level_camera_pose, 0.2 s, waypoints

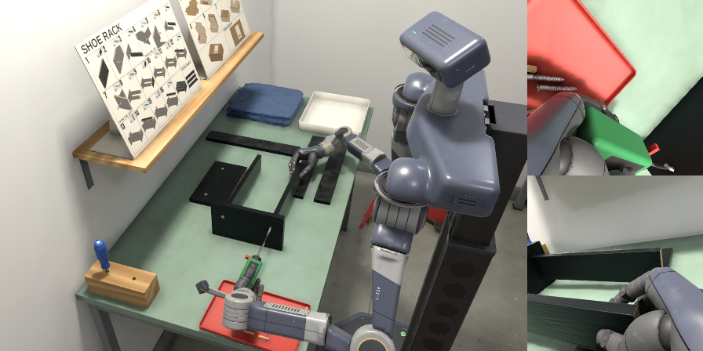R 129 1037 1326, -37 54 -76, -93 -23 29, 8, tips 20 36 124, 23 60 126, 1 56 125, -13 54 122, -27 56 108. L -31 996 830, 32 4 95, 26 -96 -4, 35, tips 16 -24 124, 23 -74 125, 5 -74 125, -12 -67 122, -28 -68 109. Base. Camera 1093, 0 62 79, 100 0 0
R532759581463554424407477529008t500500500i500500500m500500500r500500500l500500500 L492749458532504595526404496035t500500500i500500500m500500500r500500500l500500500 B500500500

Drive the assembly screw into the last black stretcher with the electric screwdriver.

R532761581463554425407477529000t499545472i496471486m504487493r501492497 L492749458532504595526404496021t506454477i497532489m500519494
